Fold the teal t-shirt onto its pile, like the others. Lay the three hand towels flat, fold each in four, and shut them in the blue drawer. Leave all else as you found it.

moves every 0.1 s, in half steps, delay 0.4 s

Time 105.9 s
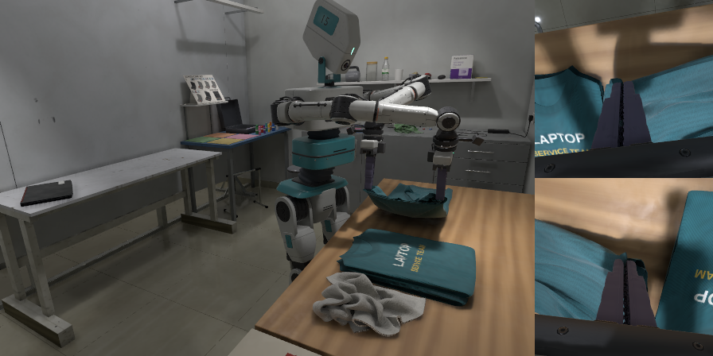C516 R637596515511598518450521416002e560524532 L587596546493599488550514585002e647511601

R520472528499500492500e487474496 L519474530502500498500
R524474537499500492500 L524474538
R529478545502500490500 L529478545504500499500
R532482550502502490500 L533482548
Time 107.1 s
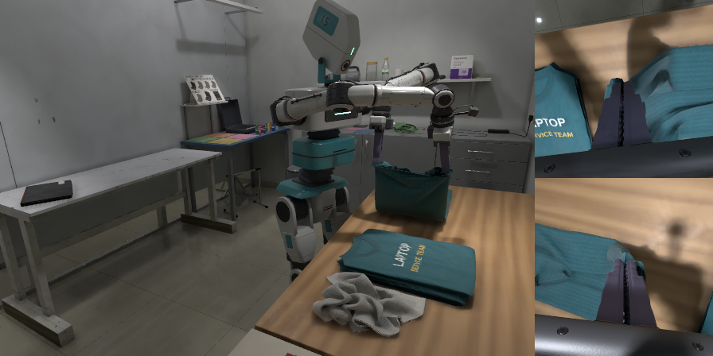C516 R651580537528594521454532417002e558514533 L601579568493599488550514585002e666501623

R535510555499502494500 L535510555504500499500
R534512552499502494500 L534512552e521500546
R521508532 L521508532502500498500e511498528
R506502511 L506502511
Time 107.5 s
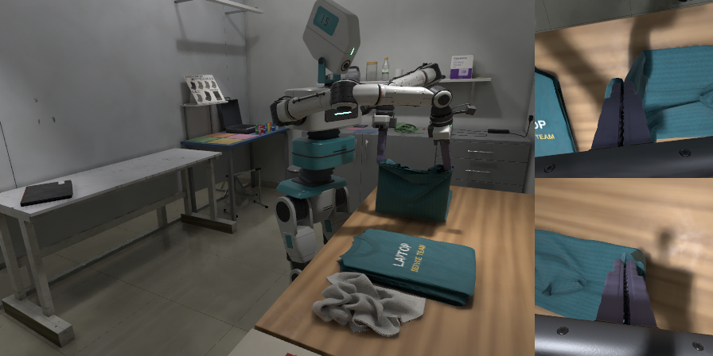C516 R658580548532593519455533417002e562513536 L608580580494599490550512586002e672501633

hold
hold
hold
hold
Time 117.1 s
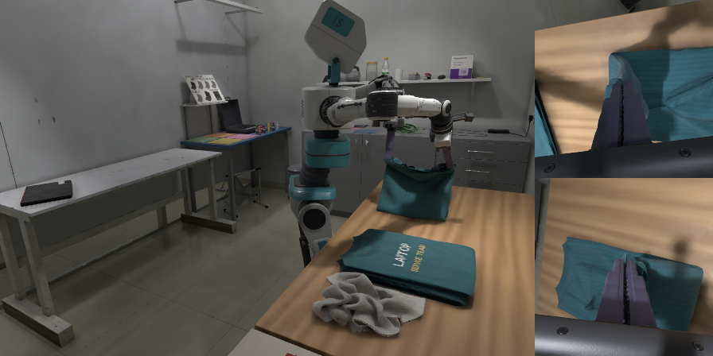C516 R671584569541585533460550423002e581520504 L622584600488597480549524584002e642511688

R494500489500502500500 L497500493 B500500505
R495500491500502500500 L497500495500502500500 B500500504
R495500493500502500500 L497500495 B500500503
R495500493500502500500 L497500495500502500500
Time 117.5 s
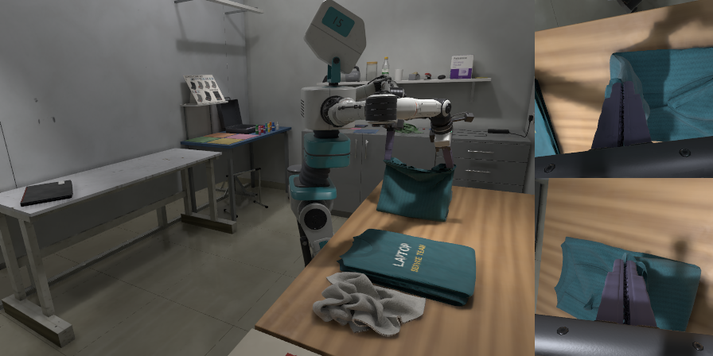C516 R670584568541585533460549423002e581522503 L621584599488597479550524583002e641512688

R497500495
R497500495 L498498498
R498500498500502500500 L500498498500502500500
hold
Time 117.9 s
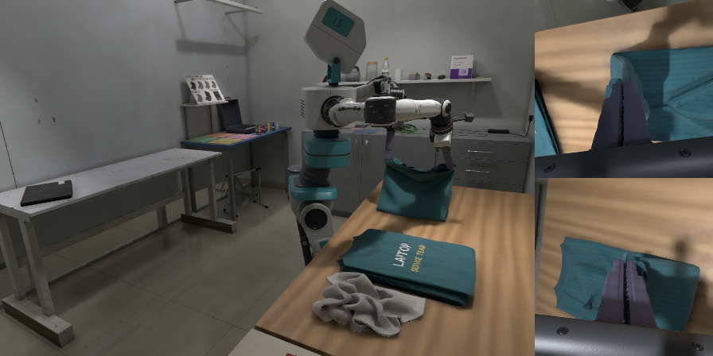C516 R670584567541585533459549423002e580524503 L621584599488597479550524583002e640512687

L500500500
hold
hold
hold
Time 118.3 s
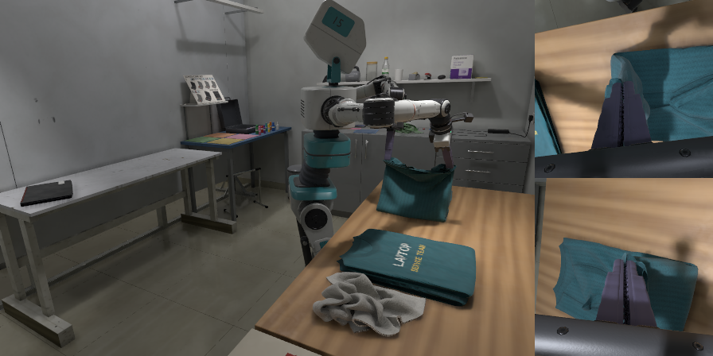C516 R669584566541585532458549424002e579525503 L621584598488597480551524582002e640512686

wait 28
R501500504 L502500502
R512504522494500501500 L513504520502500498500
R523506542488500502500e566470519 L524508538504498499500
R530510554485502504500e582462530 L531510548504498499500
R530514554486502502500 L531512548504498499500
R528512549486500502500 L529514545505498497500
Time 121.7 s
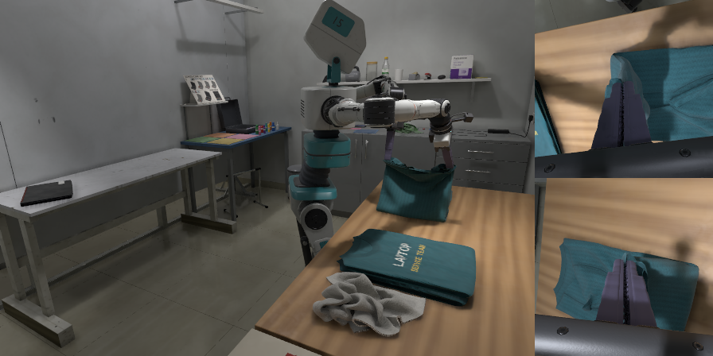C516 R670585568541586531458548423002e582523504 L622584600488597481552523583002e640512688

R527514547486500502500 L529516543505498497500
R527518547486502502500 L529518543505498497500
R527520547488502502500 L527520543507498497500
R527520545488500502500 L527522543507498497500
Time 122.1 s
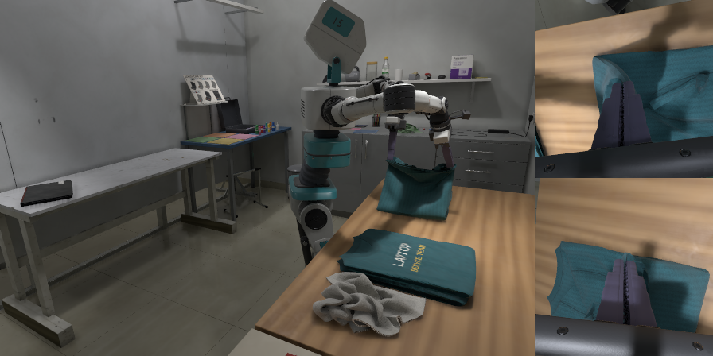C516 R676587579540589522457539419002e596516509 L628587609489598483550520584002e641513694

R525520543486500502500e562480565 L528522541505498497500e499502528
R525522543487502504500 L526524539505500497500e499502528
R525526543489502504500 L526526539e499508528
R525532543491502505500 L526532541504500499500e499512528
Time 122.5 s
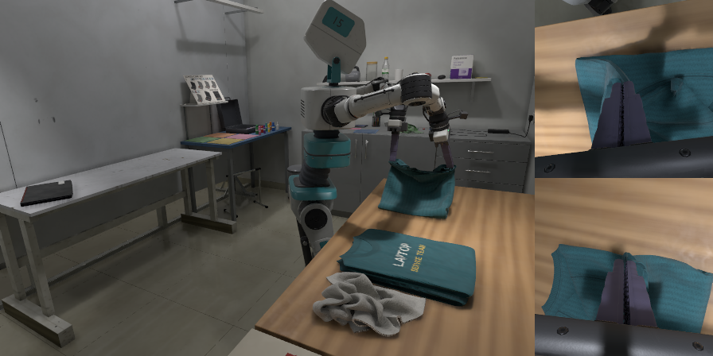C516 R682591589538592512455529415002e612510520 L634591619492599487550516585002e641514701

R524534540491502505500 L526534539505500497500
R524536540491500505500 L524538538505500497500
R522540540491500505500 L524540537505500497500
R522544538489502506500 L524542537
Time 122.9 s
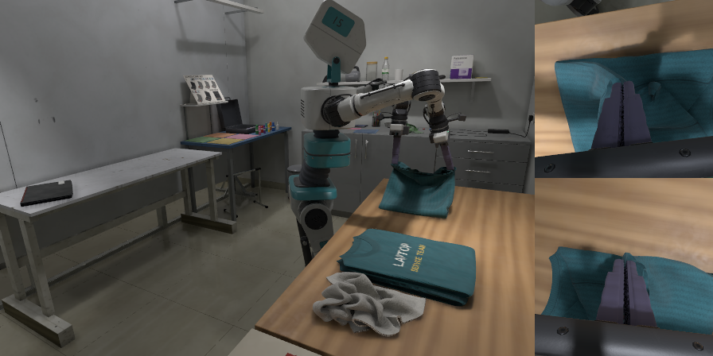C516 R688597598535594502454520414002e625508535 L640597627494599489550512586002e641515708

R522544536489502504500 L523542534505500497500
R519542534491502505500 L521544532
R517542529491502505500 L519544530505500497500
R516542527495500503500 L518544527505498497500
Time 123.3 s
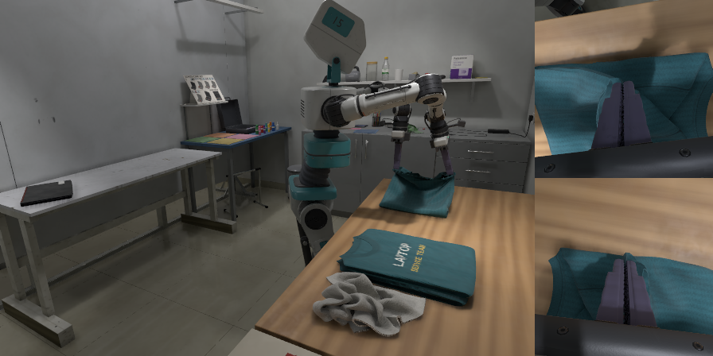C516 R692605607531595495452511413002e634511549 L645605636496600493550509586002e641519713

R516544527497500504500 L518544527505500497500e499510504
R514544525e510534540 L516544525505500497500
R512546524500500502500e508532540 L515546521
R512546522500500502500 L513548518504500499500
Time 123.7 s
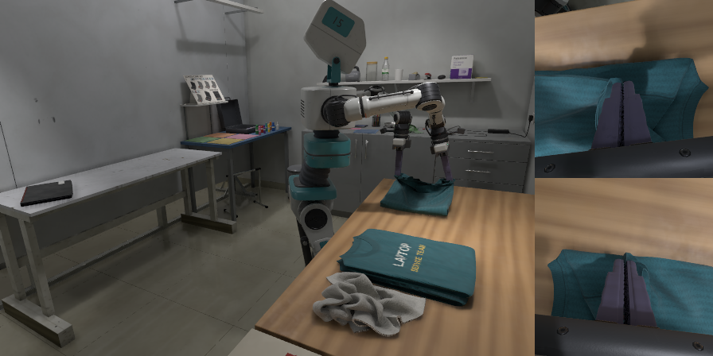C516 R697615615526596488451503413002e641518564 L650615643497600496550505586002e641524716

R509546518499500504500 L511548520505500497500
R507526509 L508528512
hold
hold
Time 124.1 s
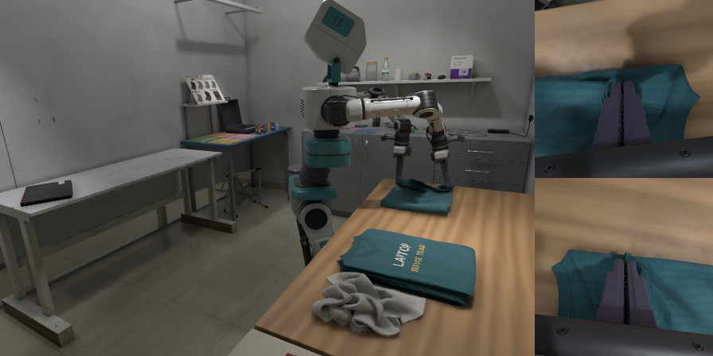C516 R700625620524596487450501413002e643526573 L653625648499600498550502587002e641527717

R500500500
hold
hold
hold
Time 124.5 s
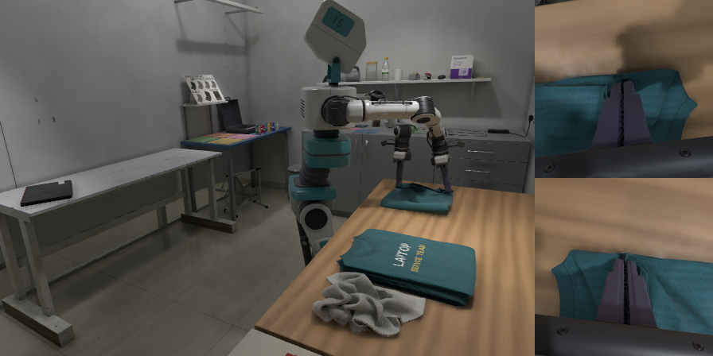C516 R701630622523597487450500413002e643532578 L654630650500600500550500587002e641530717

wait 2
R502500502500500500510 L500498500500500500510
R502498502500500500511 L502498500500500500511
R502498502 L502498502
R502496502502500500517 L502498502502500502512
R502496502 L502496502
R502496502500500500505 L500496500500500500505
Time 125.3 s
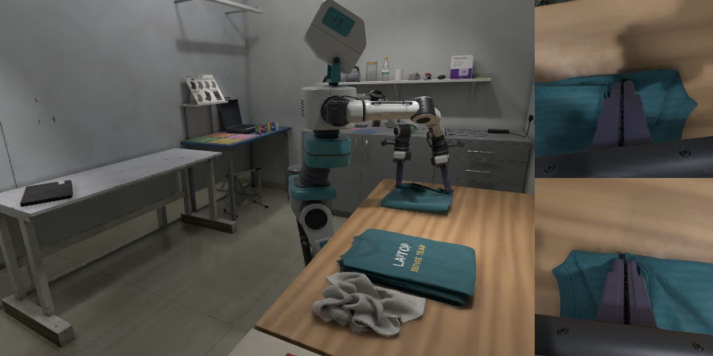C516 R701630622523597487450500413002e643532578 L654630650500600500550500587002e641530717

R502492502 L502494502
R502488502500500500505 L502490502500500500505
R502486502 L502484502
R500482500500500500509 L500478502500500500508
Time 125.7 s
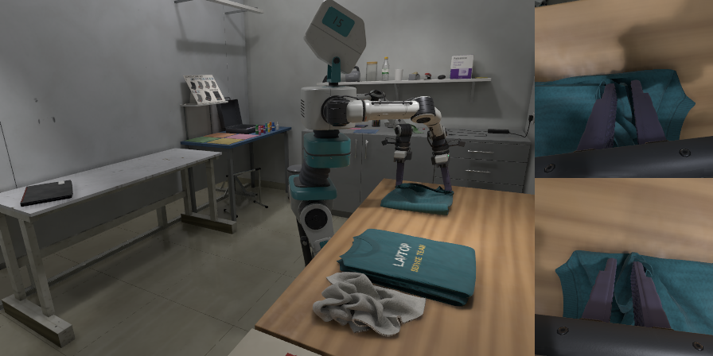C516 R701629622522597488450500413024e643531578 L655629650499600500550500587025e641530717

R498470498 L498470498
R495460493500500502508 L495462493500500500508
R492450485502500502500 L492452487
R491448482502500502500 L491448482
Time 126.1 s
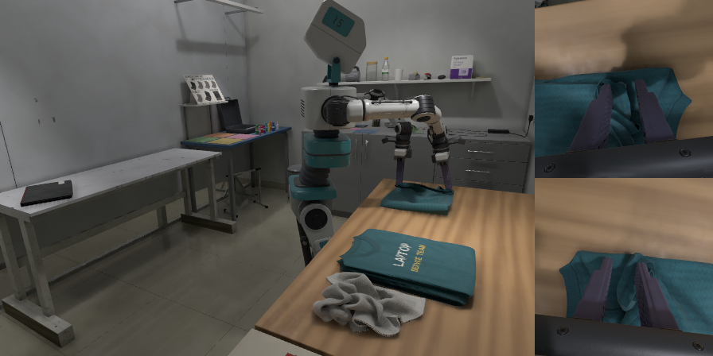C516 R701626623522597487450500413038e643530578 L655626651500600500550500587037e641529718

R492466487 L492466487
R496488497
L500500500
hold
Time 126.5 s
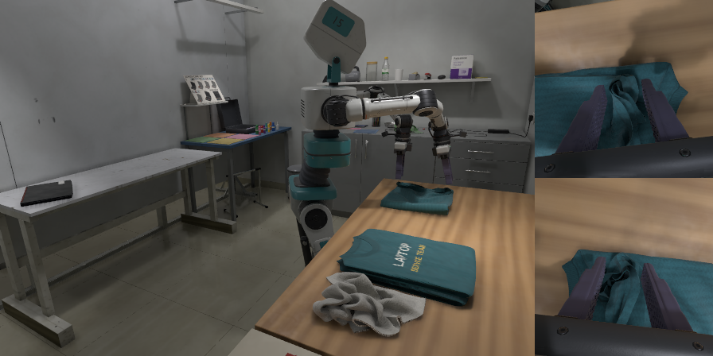C516 R700615620522597488450500413046e642523573 L653616648500600500550500587046e641523718

hold
B500500495
B500500482
R500500498 B500500465
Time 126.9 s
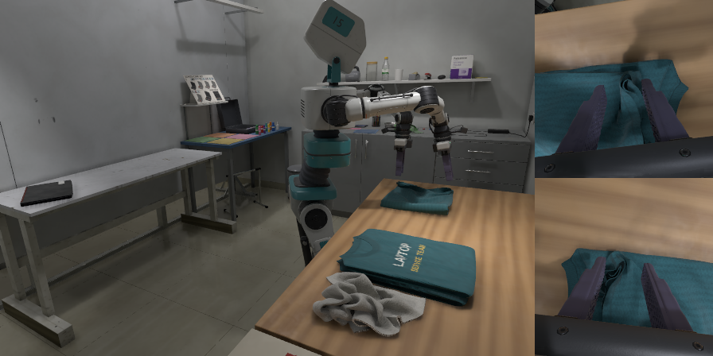C516 R700614620521597488450500413046e642522572 L653614648500600500550500587046e641522718

R501500494 B500500450
B500500440
L500500498 B500500435
R498500500 B500500435
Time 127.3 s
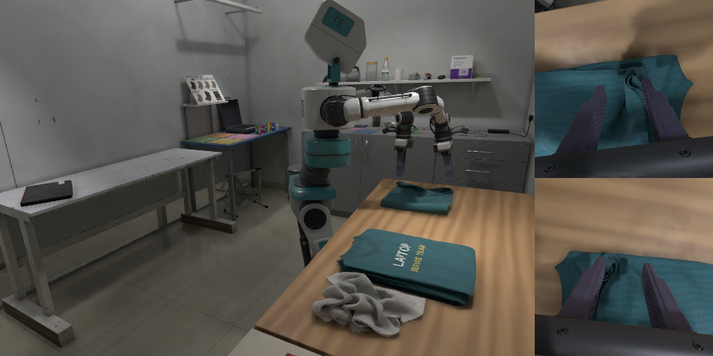C516 R699614615521597487447500415046e641522570 L653614644500600500553500585046e642522716

B500500440
B500500451
R502500502 B500500465
R501500504 B500500482
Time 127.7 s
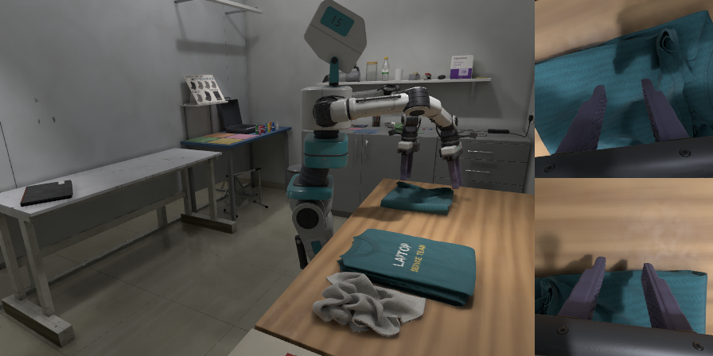C516 R692614588518597484432500426046e627522556 L653614625500600500568500574046e654522699

R501500504 L500500502
R501500504
L502500502
hold
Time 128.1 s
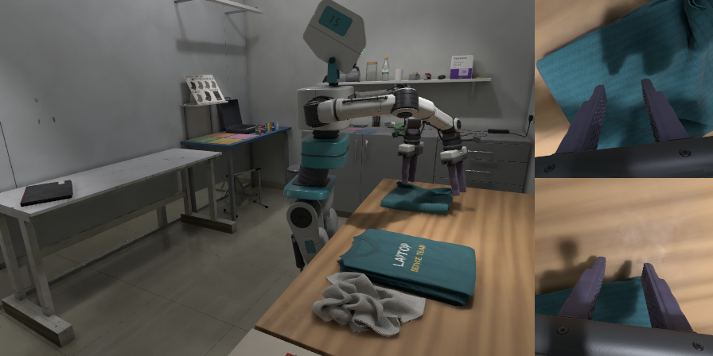C516 R683614569516597482423500436046e614522545 L650614612500600501577500564046e662522682

hold
hold
R498500500500498500500 L496500499500498500500
R492500499502490502500 L477500494500490500500
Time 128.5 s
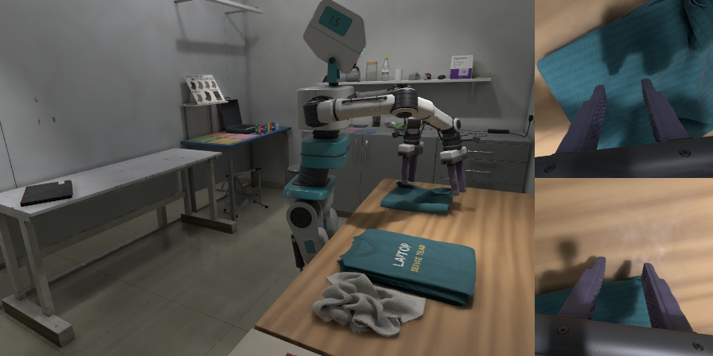C516 R684614570516597481423500436046e613522545 L650614612500600500577500564046e663522682

R486500498505482505500 L456500486500482500500
R484502497507478507500 L448502481500478500500
R482504497507478507500 L450502482500478500500
R482506501507476507500 L452504482500478500500
R480506499505476507500 L453504480500476500500
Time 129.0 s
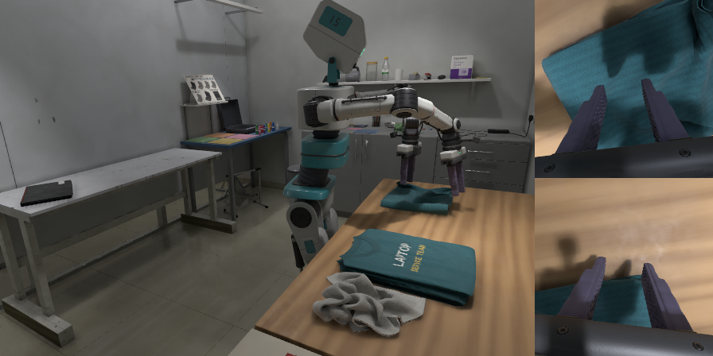C516 R682614570515597483426500432046e613522544 L646614611500600500574500568046e662522681

R480506499505478509500 L455504478500476500500
R480508499507480509500 L459506477500480500500
R480514499505488507500 L462512475498488500500e487504459
R480524499503496505500 L464522476e488508463
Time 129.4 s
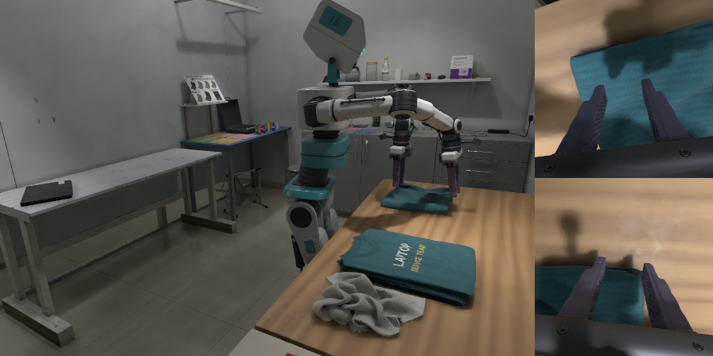C516 R679615569512599490440500420046e610523539 L636615607500600500561500579046e661523674

R480532501 L466532474e486518461
R482536499502500502500 L469538477
R488526498 L480524485
hold
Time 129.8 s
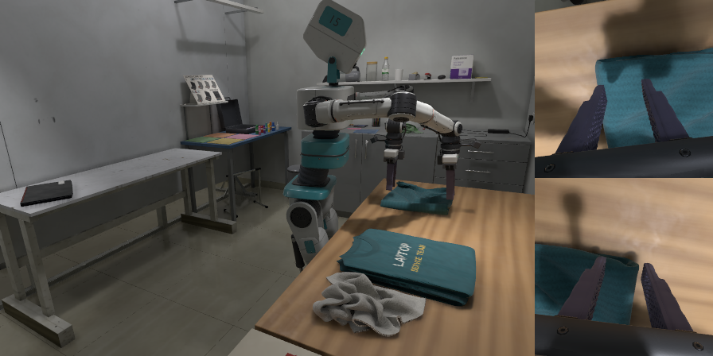C516 R674617569508600495449500414046e608524536 L626617602500600500550500586046e659523666

hold
hold
hold
hold
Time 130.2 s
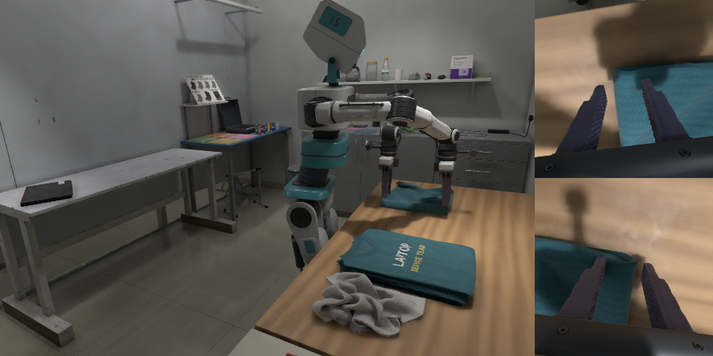C516 R671623569506600496450500414046e608527535 L621623598500600500550500586046e656527658

R496514499503500505500 L500516502
R494530499505500509500 L499532504
R494534501505500509500 L501536504502500502500
R496528501505500507500 L502528502
R496524499503500505500 L500522502
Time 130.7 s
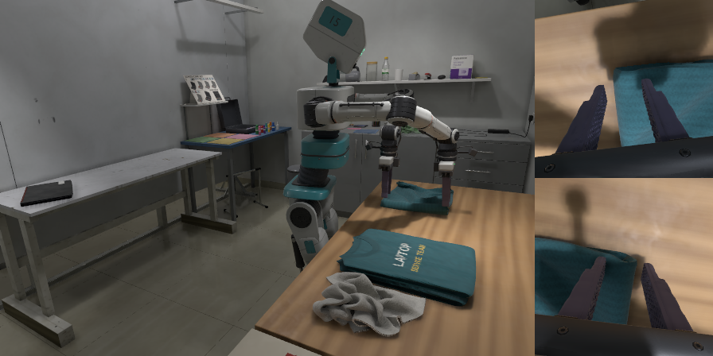C516 R671623569506600496450500414046e608527535 L621623598500600500551500586046e656527658

R498520500 L498520500
R500516500 L500518500
R500514500 L500514500
R500512500 L500510500
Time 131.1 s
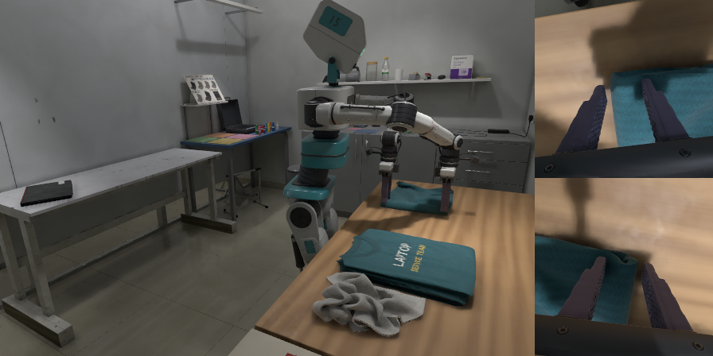C516 R670630569500600500449500414046e609534536 L621630599499600500551500586046e656533658

R500508500 L500508500
R500506500 L502506500
hold
hold
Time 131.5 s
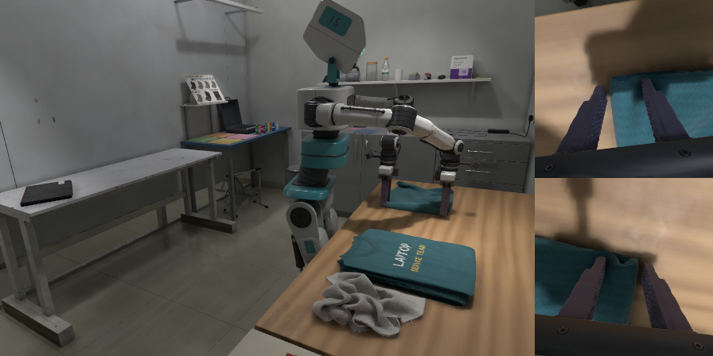C516 R670633569500600500449500414046e609535537 L621634599499600500551500586046e656535657

R500504500500500500494 L502506502500500500495
R502504502500500500489 L502506502500500500489
L502504502
R502504502498500502486 L503504505500500500484
R500504500
R500504500500500502492 L502504502498500502492
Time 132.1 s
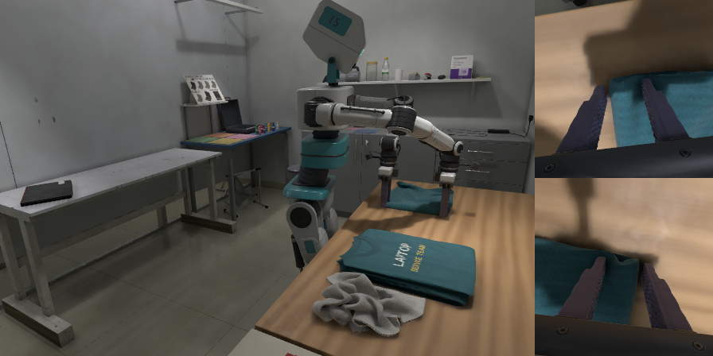C516 R670634569500600501449501414046e609536537 L621634599500600501551500586046e656535657

R500504500
R500504502500500500495 L502506502500500500494
L502506502
R500504500498500500493 L502504502500500502492
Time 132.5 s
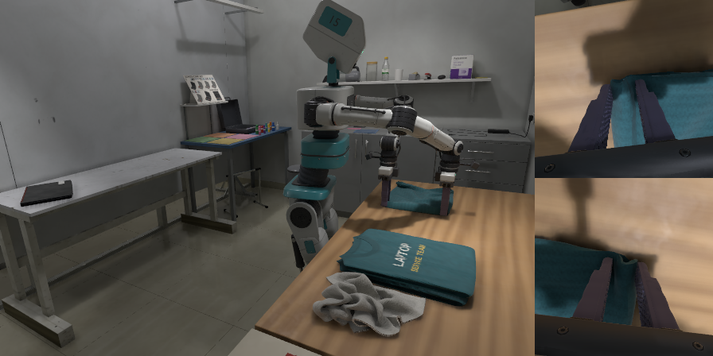C516 R670634570500600500449500414023e610536538 L622634599500600501550499586024e656535658

R502504502 L501504504
R502504502500500502493 L501506504500500500493
R502504502500500500494 L503506505500500500493
R502504502500500500500 L501506504500500500495
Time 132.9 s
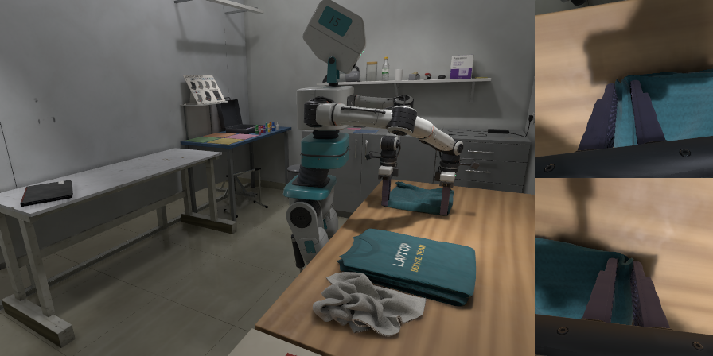C516 R670634570500600501449501414018e610536538 L622634600500600501550499586019e656534658

L501506504500500500495
hold
hold
hold
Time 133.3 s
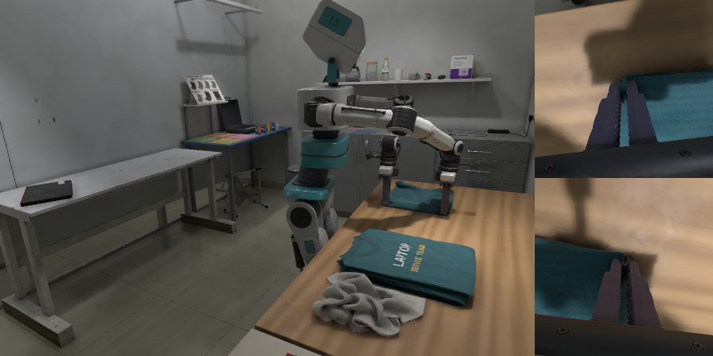C516 R671634571500600500449500414008e610536539 L622634600500600500550500586009e656534659

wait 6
R502488502 L501492504
R504474503 L501476506502502502500e502480502
R504464503500502498500 L501466504
R503460505 L501460504502502500500
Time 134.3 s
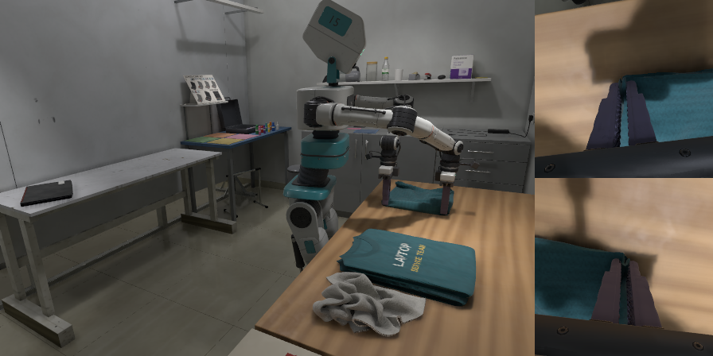C516 R671634571499600500449500414008e610536539 L622634600500600499550500586008e657534659

R505456507 L503456507
R505454509 L505456507
R507452509 L505452509
R506450511 L504450511
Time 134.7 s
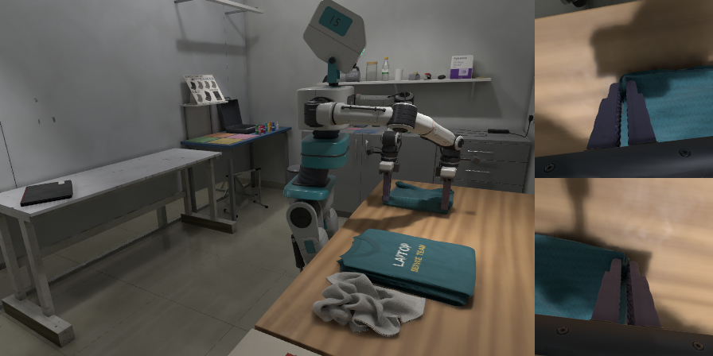C516 R671628571500600500449500414008e610533538 L623628601499600500551500586008e657531660

R508448513500502500500 L508448513
R508446515 L508448513e503464521
R508446513 L508448513
R508446512 L508446513
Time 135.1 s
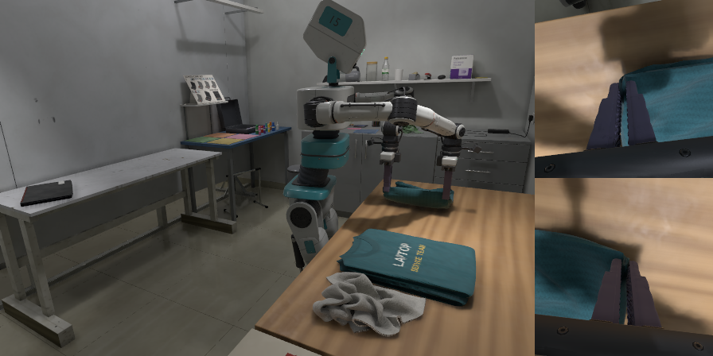C516 R672618573500600500449500414008e610528538 L624618603500600500552500586008e658525663

R506448511502502498500 L508446515502502500500
R508446513505504497500 L510446516502504500500
R506444511507504497500 L510446516500504500500
R508444512507504497500 L510444516500504500500
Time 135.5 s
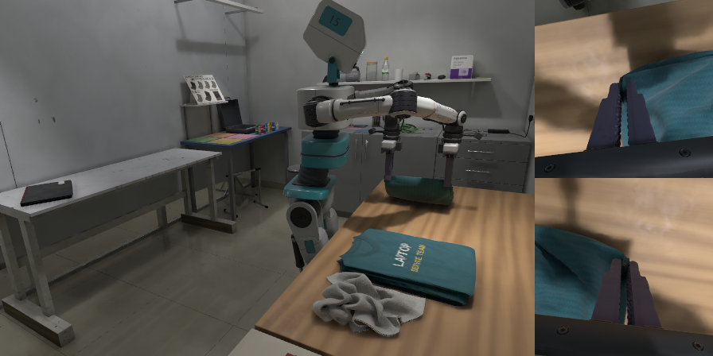C516 R674606576500600500448500415008e610522539 L625606606500600500552500586008e659518668

R508444512507504497500e492470501 L511444518500506500500
R506444511505504495500 L511444518
R504444511505504495500 L511444518502504500500e495470528
R505446509507506497500 L511446518502506500500e494470525
